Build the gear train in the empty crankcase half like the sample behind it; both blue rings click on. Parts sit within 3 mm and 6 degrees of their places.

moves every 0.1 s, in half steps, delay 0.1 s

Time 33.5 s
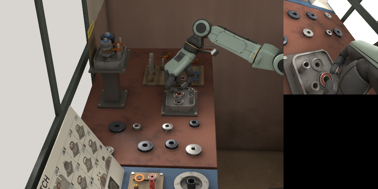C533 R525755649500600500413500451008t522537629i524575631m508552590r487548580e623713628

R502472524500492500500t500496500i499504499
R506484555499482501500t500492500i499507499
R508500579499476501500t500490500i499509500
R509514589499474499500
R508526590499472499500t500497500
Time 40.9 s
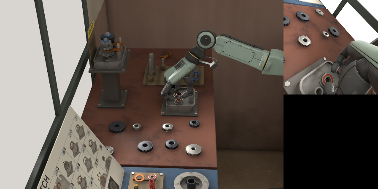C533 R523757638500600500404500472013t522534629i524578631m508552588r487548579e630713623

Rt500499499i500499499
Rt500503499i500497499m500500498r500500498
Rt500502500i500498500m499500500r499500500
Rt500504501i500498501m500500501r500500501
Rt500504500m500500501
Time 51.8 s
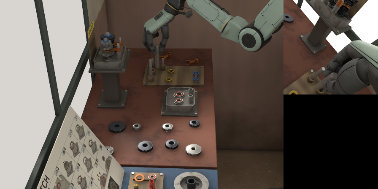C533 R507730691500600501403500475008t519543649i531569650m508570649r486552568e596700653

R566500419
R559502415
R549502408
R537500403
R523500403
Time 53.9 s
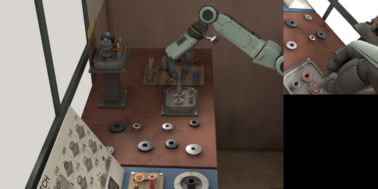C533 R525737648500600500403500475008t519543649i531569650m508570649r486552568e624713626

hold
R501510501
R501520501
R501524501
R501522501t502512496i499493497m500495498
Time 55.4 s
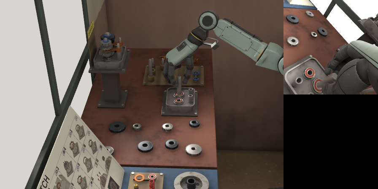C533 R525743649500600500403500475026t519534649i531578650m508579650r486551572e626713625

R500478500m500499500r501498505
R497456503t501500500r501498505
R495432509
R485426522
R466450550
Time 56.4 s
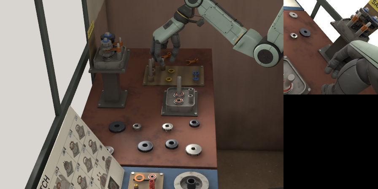C533 R512728668501600500403501475025t520534649i531578650m508578650r487548580e605707640

R447516579
R454514569
R466510550
R478506532
R492504514
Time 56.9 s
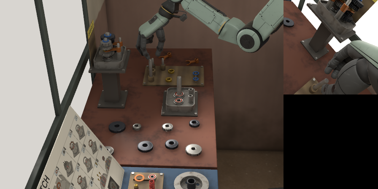C533 R499732687501600499403501475025t520534649i531578650m508578650r487548580e593699652

hold
hold
R499500499
R499504499
R500518494
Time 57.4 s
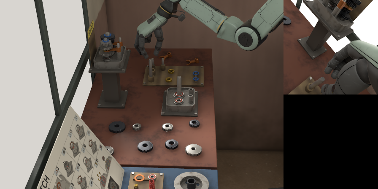C533 R497732689500600500403500475025t520534649i531578650m508578650r487548580e592698653

R500532489
R498540490
R498542493
R500534497
R501522499
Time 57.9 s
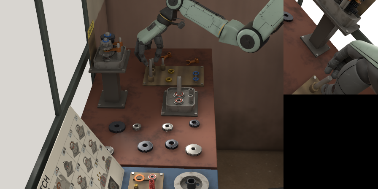C533 R497741687501600500403501475025t520534649i531578650m508578650r487548580e594699651

hold
R500502500
Rt500501500i500498500
Rt500505500i500495500m500496501
Rt500506500i500494500m500496501
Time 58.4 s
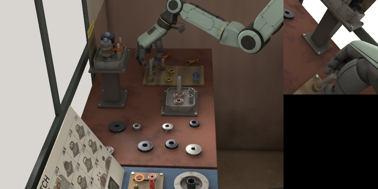C533 R497744687500600500403500475022t520536649i531576650m508577650r487548580e594700650

Rt500505500i500493500m500495500
Rt500505500i500493500m500494500
Rt500505500i500493500m500494500
Rt500505500i500493500m500494500
Rt500500499i500498499m500494499
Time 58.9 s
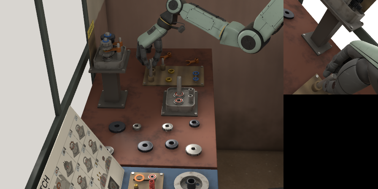C533 R497743687500600500403500475007t520542649i531568651m508569651r487548580e594700650

Rt500500499m500494499
Rt501508498i499494498m500498499r500500499
Rt501515496i499492498m500498498r500500497
Rt501515496i498492498m500497498r500500496
Rm500495497r500500496
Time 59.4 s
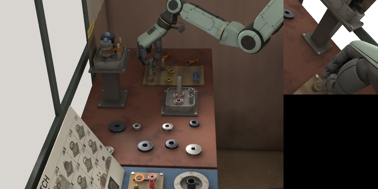C533 R497743687500600500403500475003t519544649i532565650m508567650r487548578e594700650

Rr500500497
Rr500500497
Rr500500497
Rr500501497
R500498500r500501497
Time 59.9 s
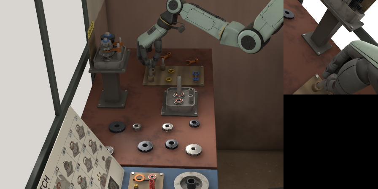C533 R497744687500600500403500475003t519544649i531565651m508567650r487548572e594700650

R500486500
R500468500r500501497
R503452494
R508444486m499494497r499501498
R520446461t502514496i498492497m499493497r499502499
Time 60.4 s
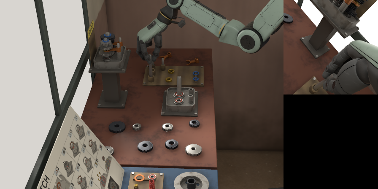C533 R498736686500600500403500475003t519544649i531565651m508567650r487550568e594699651

R535452434t502515495i498491497
R545454415t503516495m500492497
R547454413m500492496
R547454413
R547456413
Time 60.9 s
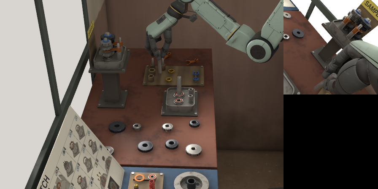C533 R508722667500600501403500475002t519545649i532564651m508567650r486552567e601705642

R547456413
R547456413
R546474414
R543504420
R530542446
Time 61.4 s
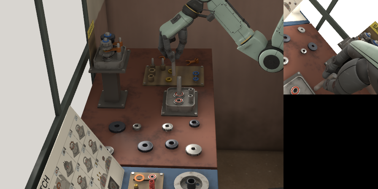C533 R522714641500600501403500475002t520545649i532564651m508567650r486552567e612710630

R514576477
R503578494
R500558500
R499532501
hold
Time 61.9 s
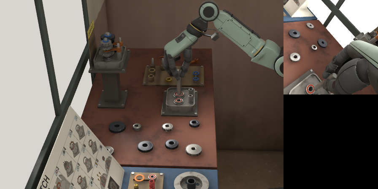C533 R524730638501600500403501475002t520545649i532564651m508567650r486552567e622713625

hold
hold
hold
R500510494
R500522489
R501526490
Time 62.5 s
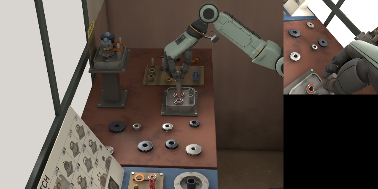C533 R524731638500600500403500475002t520545649i532564651m508567650r486552567e623713625

R501524496
R500520500
R500514500
R500506500
hold
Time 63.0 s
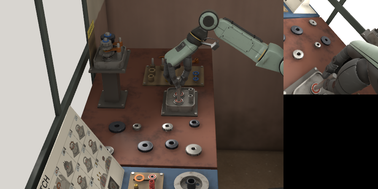C533 R524737637500600500403500475002t520545649i532564651m508567650r486552567e626713624

hold
R501510501
R503520503
R503524503
R503522503t502512496i498493497m499494497
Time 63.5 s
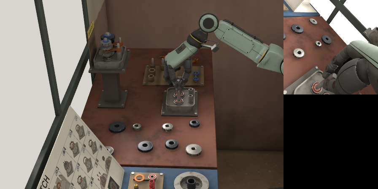C533 R524740637500600500403500475002t520545649i532564651m508567650r486552567e627713623

R503514503t501504499i499498499m500498499
Rt500499500i500501500m500501500
R500500500
Rt500499500i500501500m500501500
Rm500501500
Rt500497500i500503500m500503500
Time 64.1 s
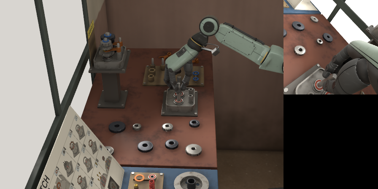C533 R524743637500600500403500475006t519542649i532567651m508569650r486552567e629713623

Rt500494499i500508499m500507499r500498503
Rt500493500i499512499m500509499r501497507
Rt500496500i499507499m500505500r501497508
R500490500t500499500i499502500m500501500r500499507
R500470500r500500505
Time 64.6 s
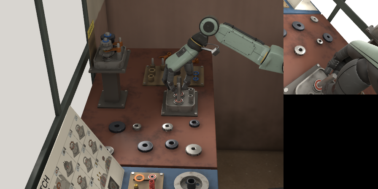C533 R524743637500600500403500475022t519536649i531577650m508577650r487549575e629713623

R497442500i500499500m500499500
R494416497500498500500r500500502
R476420482500490500500t500496500i500504500m500504500
R447448463499480499500t500492500i500507500m500507500
R425488451499470499500t500491500i500509500m500509500
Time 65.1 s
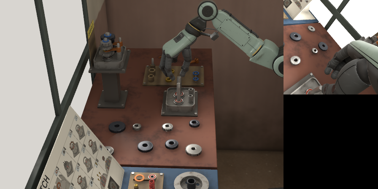C533 R518725633500600500405500468028t519533649i531580650m508580650r487549579e616711627

R418526447500466500500
R421554447500464500500
R428568451499464501500
R434570456499466501500
R438570458499468501500
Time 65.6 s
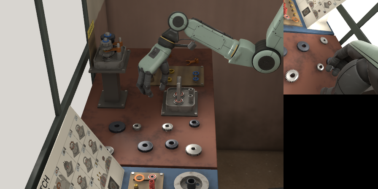C533 R500736621501600500419501441040t519527648i531586650m508586650r487549579e601707627

R440570459499470501500
R444566463499474504500
R450558466499476504500
R461546474500480503500
R471534481499484501500
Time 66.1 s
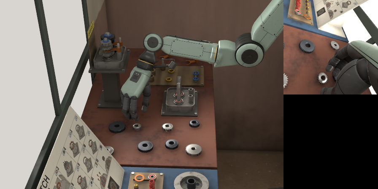C533 R483754610501600500439501421040t519527648i531586650m508586650r487549579e583698627

R484520490
hold
R501502501500500503500
hold
R500500500
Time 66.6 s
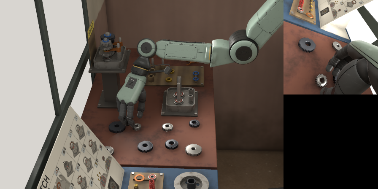C533 R481757609500600500442500419040t519527648i531586650m508586650r487549579e580697627

hold
hold
R506512494
R510524490
R508528491
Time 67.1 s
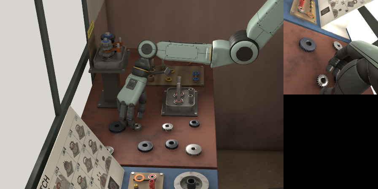C533 R482759608500600500442500419040t519527648i531586650m508586650r487549579e580697627

R503524497
R501514499
R500504500
hold
Rt500502500i500499500m500499500
Rt500505500i500496500m500495500
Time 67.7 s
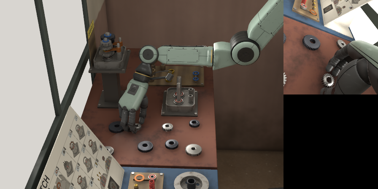C533 R483763607500600500442500419040t519527649i531586650m508586650r487549579e581697626

Rt500505500i500496500
Rt500504500i500496500m500495500
Rt500504500i500496500m500495500
Rt500504500i500496500m500495500
Rt500504500i500496500m500495500
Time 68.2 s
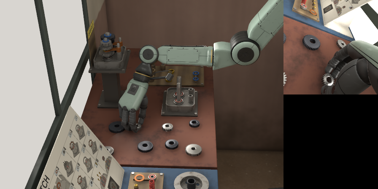C533 R483763607500600500442500419027t519533649i531579650m508578650r487549579e581697626

Rt500499500i500496500m501500500
Rt500499500i500495500m500501500
Rt500504499i500499500m500498499
Rt501511498i499498499m499494499r500500497
hold
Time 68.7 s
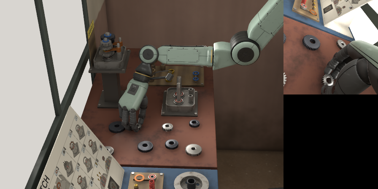C533 R483763607500600500442500419024t519534649i531576650m508576650r487549579e581697626

Rt501509498m500496499r500500496
Rt501509498i500496499m500496498r500500497
Rt501510498i500495499m500495498r500500497
Rr500500497
Rt501512497i499494498m500494498r500501497
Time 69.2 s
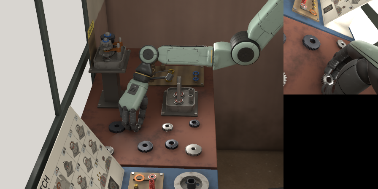C533 R483763607500600500442500419023t520535649i531576650m508576650r487549574e581698626

R500498500r500501497
R501484501r500501497
R507466507t501512497r500501497
R526454522500504500500
R548450537500508500500
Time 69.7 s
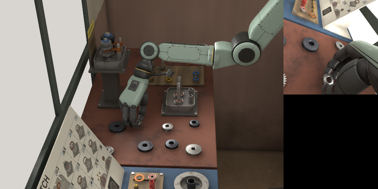C533 R484758608500600500441500419022t519535649i531576650m508576650r487550569e582698626

R561448547500508500500t501515496i499493498m500493497r500501499
R565446551500508497500m500492497
R565446551500508497500
R565448551500508497500
R564448552500508497500i498493498
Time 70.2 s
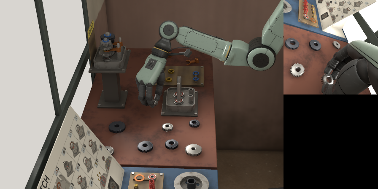C533 R502742622499600500434500424022t519535649i531576650m508575650r486552567e599706629

R564446552500508497500
R561450549501508499500
R555456544501508499500
R542466534500506497500
R529478522500504497500
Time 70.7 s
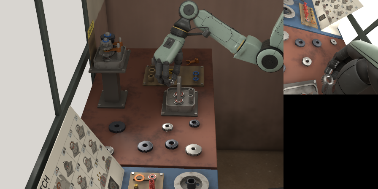C533 R517730634499600500429500429022t519535649i531576650m508575650r486552567e607709631

R513490510
hold
hold
R513506504
R524514509
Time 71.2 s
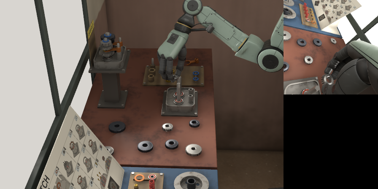C533 R519728636500600500429500430022t519535649i531576650m508575650r486552567e608709632

R523522508
R513530504
R504534501
R501538501
R500546500
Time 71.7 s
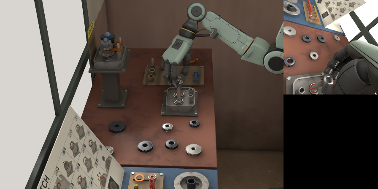C533 R523736637500600500429500430022t519535649i531576650m508575650r486552567e614711630

R500554500
R501556499
R501552499
R500540500
R500526500t501512497i499495499m500494498
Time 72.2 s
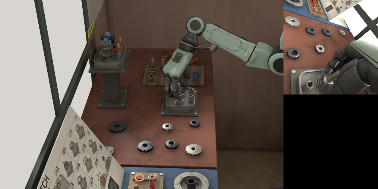C533 R524750637501600500429501430022t519535649i531576650m508575650r486552567e618712629

R501514501t500504499i500498499m500498499
Rt500499500i500501500m500501500
R500500500
Rt500499500i500501500
Ri500501500m500501500
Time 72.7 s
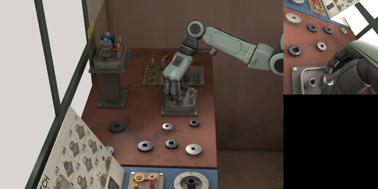C533 R524753637500600500429500430025t519533649i531578650m508577650r486552567e619712628

R500500500t500499500i500502500m500502500
Rt500499500
R500498500i499500500
R500482500i500499500m500502500r500498505
R500460500i501500500r500497507
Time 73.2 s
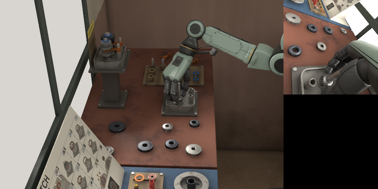C533 R524751637500600500429500430028t519532649i530579650m508579650r487551569e618712628

R500434500i500501500m500501500r500497508
R500414500i500501500r500499507
R497402500
R493402496t500499500i500502500m500501500
R470418485499504499500t500495500i500505500m500505500r500500501
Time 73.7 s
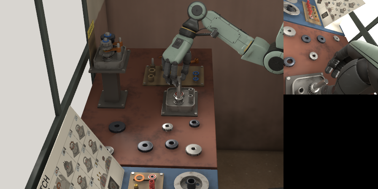C533 R523731637500600501428500430029t519532649i531580650m508580650r487548579e614711630

R444442474499508499500t500492500i500508500m500508500r500500501
R423480465499512499500t501490500i500510500m500510500
R413514458500514500500t501489500i500511500m500510500
R413534458500516500500t500489500i500511500m500511500
R416542461500516503500t500490500i500509500m500509500
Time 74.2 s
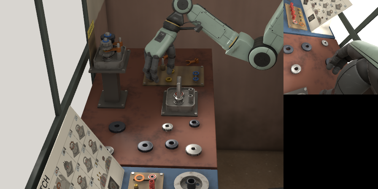C533 R503725628502600500421501439059t520517649i531596650m508595650r487548580e597705631

R416546461500514503500
R417550462500514503500
R417552462500514503500
R417552462500514503500
R417552462502516504500
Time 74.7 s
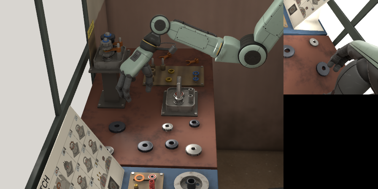C533 R482737618502600500414501448071t519511649i531601650m508601650r487548580e588702628

R421554464502516504500
R434560468500512503500
R450566477500508503500
R471560489
R490544496
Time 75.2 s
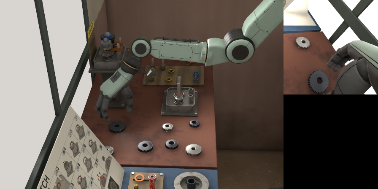C533 R465752610502600500409502458071t519511649i531601650m508601650r487548580e575694624

R499522499499502504500
R503508500500502503500
hold
hold
R497514494
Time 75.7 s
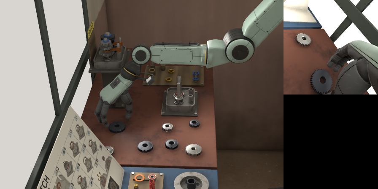C533 R464757610500600500409500459071t519511649i531601650m508601650r487548580e575693623

R500526489
R501528490
R500522497
R500512500
hold
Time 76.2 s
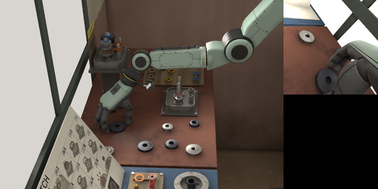C533 R464763608500600500409500459071t519511649i531601650m508601650r487548580e574693622

hold
Rt500503500i500498500m500498500
Rt500507500i500495500m500495500
Rt500506500i500495500m500495500
Rt500504500i500495500m500495500
Rt500504500i500495500m500494500
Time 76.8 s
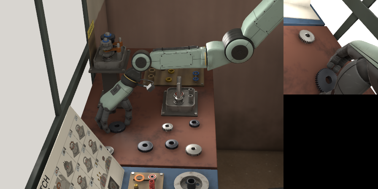C533 R464763608500600500409500459062t520517649i531597650m508597650r487548580e574693622

Ri500495500m500494500
Rt500499500i500495500m500494500
Rt500502499i500499500m500498499
Rt500509499i500497500m500497499r500500498
Rt501517498i499495499m500495498r500500496
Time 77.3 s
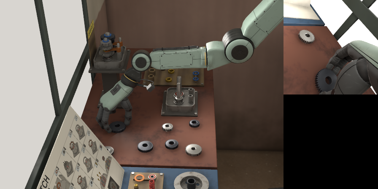C533 R464763608500600500409500459056t520517649i531591650m508591650r487548580e574693622

Ri499494499m499494498
Rt501516498i499492499m499492498r500500496
Rr500500497
Rr500500497
Rr500501497
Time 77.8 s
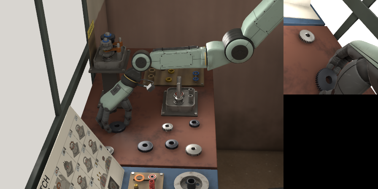C533 R464763608500600500409500459053t520520649i531592650m508592650r487548574e574693622

R500498500
R501480501r500501497
R507462504
R527452515r500501497
R552452524
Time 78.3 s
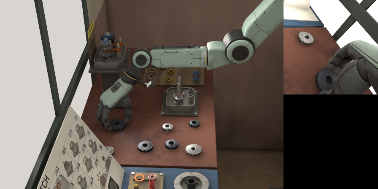C533 R464759608500600500409500459053t520519649i531592650m508592650r487550570e576694623

R572456535
R584462542r500501499
R592466546
R592468546
R588466550
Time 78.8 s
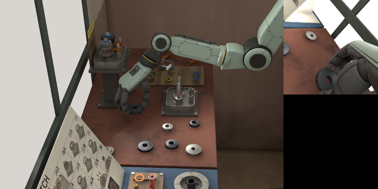C533 R484748618499600500409499459053t520519649i531592650m508592650r486551567e594705625

R583462557
R577458565
R571454570
R561454572
R553454572
